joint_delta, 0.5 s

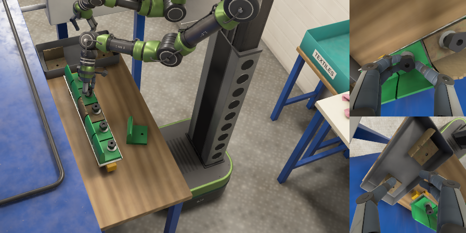R joints 18 -5 111 -16 -70 -155, 465 -378 1017, 0 0 -100, -74 67 0, 48, tips 0 -33 146, 12 32 147, -12 32 147. L joints -40 29 56 -39 -91 -81, 543 -74 955, -1 0 -100, 54 84 0, 25, tips 0 22 145, 12 -21 146, -12 -20 146. Torso joints 816. Base. Camera 872 1172 2438, -33 -52 -79, -91 41 11

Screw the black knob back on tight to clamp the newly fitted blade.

R500499501500500500500t500500500i500501500m500500500 L505421624522676212486t500475489i500517494m500518493 B500500500
